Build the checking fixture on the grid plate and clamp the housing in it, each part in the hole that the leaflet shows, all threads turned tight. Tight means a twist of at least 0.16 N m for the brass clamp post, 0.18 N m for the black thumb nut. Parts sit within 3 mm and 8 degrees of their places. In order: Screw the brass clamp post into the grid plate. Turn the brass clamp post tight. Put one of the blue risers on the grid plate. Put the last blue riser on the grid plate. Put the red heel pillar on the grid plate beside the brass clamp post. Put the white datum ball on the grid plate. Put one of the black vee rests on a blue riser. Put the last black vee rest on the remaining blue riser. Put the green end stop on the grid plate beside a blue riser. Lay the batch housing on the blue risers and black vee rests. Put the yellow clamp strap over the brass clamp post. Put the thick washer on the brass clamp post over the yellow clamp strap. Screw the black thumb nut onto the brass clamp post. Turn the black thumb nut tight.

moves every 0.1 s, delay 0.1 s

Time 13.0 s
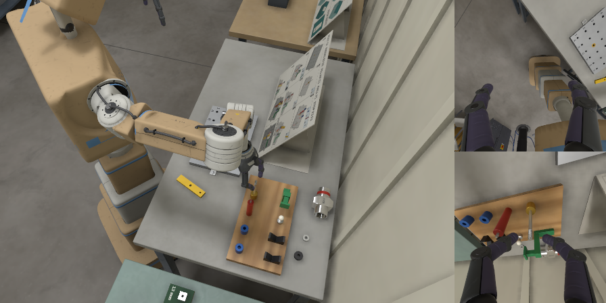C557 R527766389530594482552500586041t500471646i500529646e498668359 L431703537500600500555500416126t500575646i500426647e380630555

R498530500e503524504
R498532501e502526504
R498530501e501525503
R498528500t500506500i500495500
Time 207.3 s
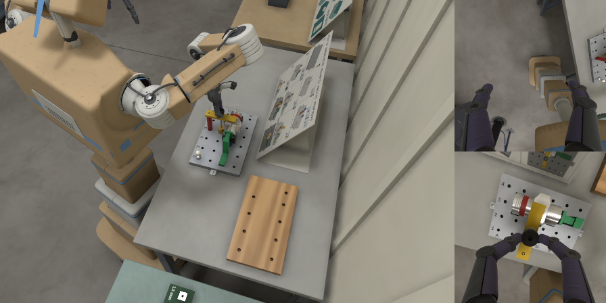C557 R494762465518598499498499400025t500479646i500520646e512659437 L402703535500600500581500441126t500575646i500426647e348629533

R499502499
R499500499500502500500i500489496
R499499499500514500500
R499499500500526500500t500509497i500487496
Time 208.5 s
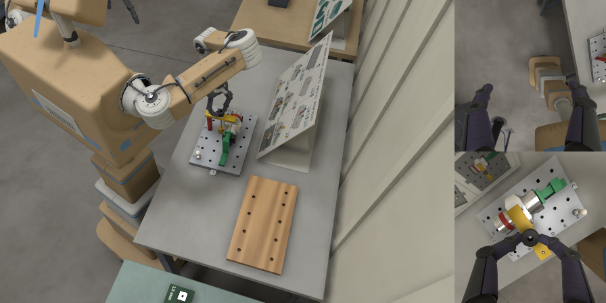C557 R495763465510598484418499443024t500480645i500520646e512664439 L402703535500600500581500441126t500575646i500426647e347629533

Rt500506498i500491497
hold
Rt500505498i500493498
Rt500502499i500497499
Rt500499500i500501500
Rt500497500i500503500
Rt500495500i500505500
Rt500492500i500509500
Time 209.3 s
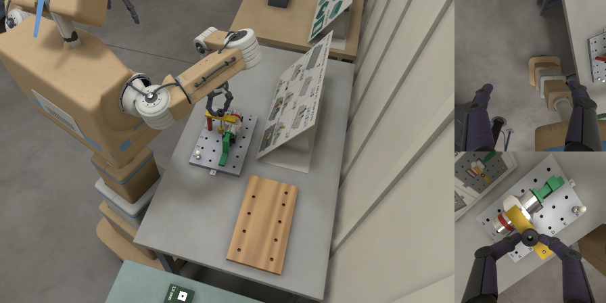C557 R495763465510598484417499444028t500477646i500522646e512664439 L402703535500600500581500441126t500575646i500426647e347629533

Ri500507500
hold
R499499498500497500500t500500501i500500501
R499499498502481501500t500506499i500491498
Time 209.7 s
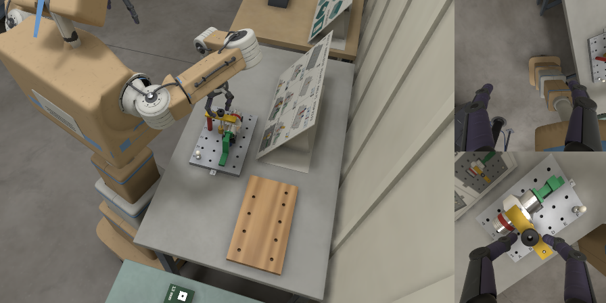C557 R495763465510598484417499444043t500470646i500529646e512664439 L402703535500600500581500441126t500575646i500426647e347629533

R500498498504464503500t500504500i500497500
R500498497504455505500t500508498i500489497
R500498497503454506500t500499501i500501501e509493484
R500499497503453506500t500499501i500502501
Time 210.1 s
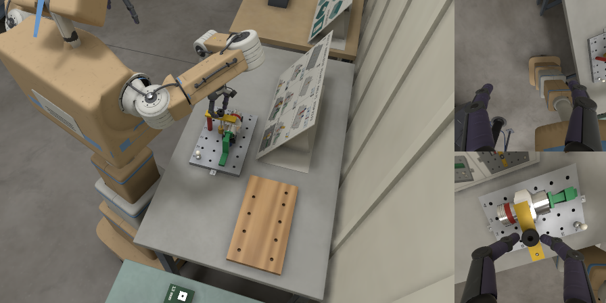C557 R495763465511599493448499415033t500475645i500524646e514663436 L401703535500600500581500441126t500575646i500426647e347629533

R500499498502454506500i500505502
R500498499501454506500
R500498499499453506500i500501500
R500499499499454504500
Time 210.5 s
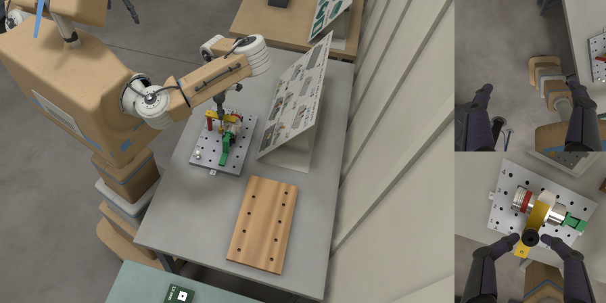C557 R495763465503600501515500401036t500474646i500526647e518661429 L402703535500600500581500441126t500575646i500426647e347629533

R500499499500454502500
R499498499500454500500e500502501
R499498499500454500500
R499499499500454500500
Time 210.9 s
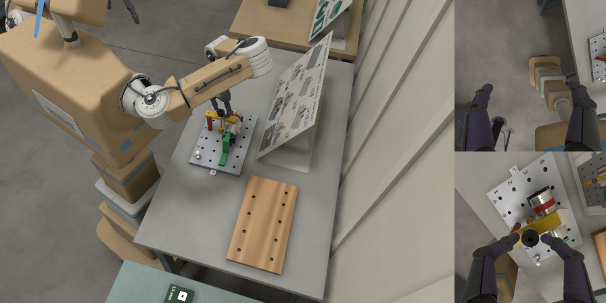C557 R495763465500600500574500432036t500474646i500526647e518661427 L402702535500600500581500441126t500575646i500426647e347629533

R499499499500454500500t500506500i500495500
R499499499500453500500
R499499499500456500500t500506500i500495500
R499498499500472500500t500504500i500499500
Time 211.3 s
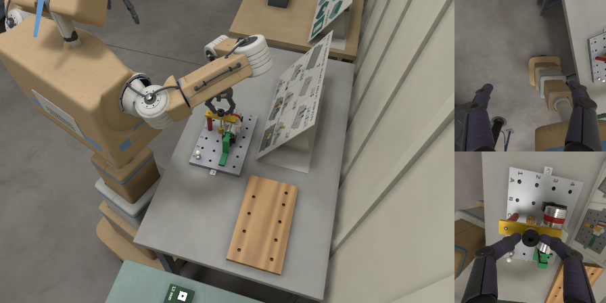C557 R495763465499600500600501493029t500478646i500523647e518660428 L402703535500600500581500441126t500575646i500426647e347629533

R499498499500489500500t500508497i500488496
Rt500516493i500476490
Rt500519491i500472487
R500499499500505500500t500517493i500475490
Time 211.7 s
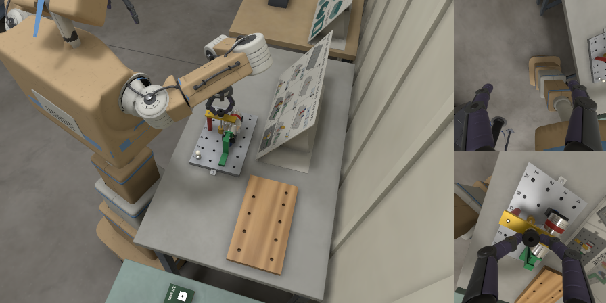C557 R495763465500600499598501519024t500481646i500521646e518659428 L402703535500600500581500441126t500575646i500426647e347629533

R499498499500525500500t500517493i500474490
R499498499501547500500
R500499499500558500500i500474489
R500499498500560500500
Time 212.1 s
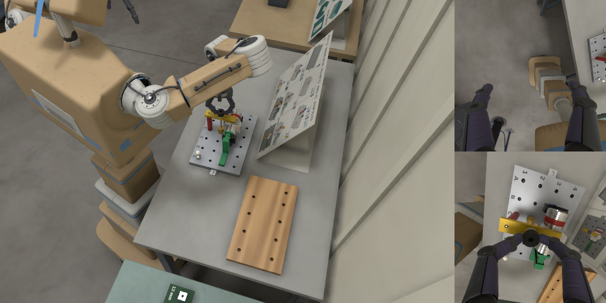C557 R495763465499600500599501484023t500481646i500521646e518661427 L402703535500600500581500441126t500575646i500426647e347629533

R499498498500561499500i500476490
R499498498500561499500e500504501
R499499498500562500500
R499499498500562500500
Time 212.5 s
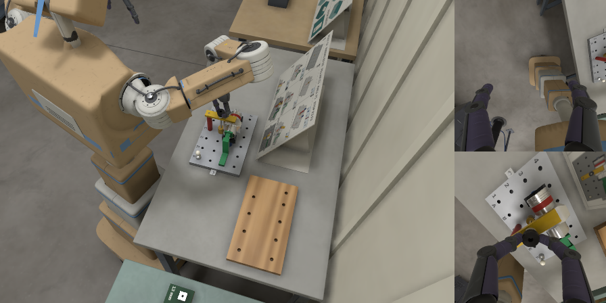C557 R495763465500600500551500414023t500481646i500520646e520664426 L402703535500600500581500441126t500575646i500426647e347629533

R499498498500561500500t500516494i500477491
R499499498500561500500
R499499498500561500500e500504501
R498499498500562500500i500478491
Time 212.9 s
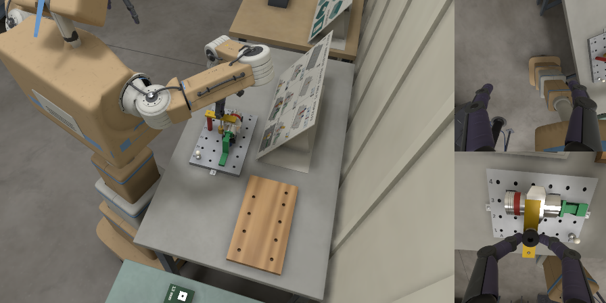C557 R495763465500600500465500406023t500480646i500520646e520667425 L402703535500600500581500441126t500575646i500426647e347629533

R498499499500560500500t500516494
R498499499500560500500i500479492
R498498499500561500500
R498498499500562500500e501502500
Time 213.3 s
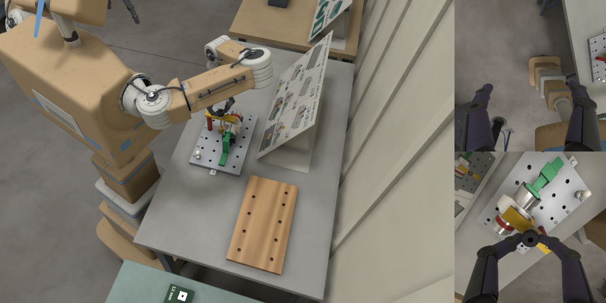C557 R495763465501600500405501468023t500480646i500520646e521669425 L402703535500600500581500441126t500575646i500426647e347629533

R498499499500560500500e500495501
R498499499500561500500
R498498499500561500500t500515494i500480492e500503501
R499499499501560500500e500500500
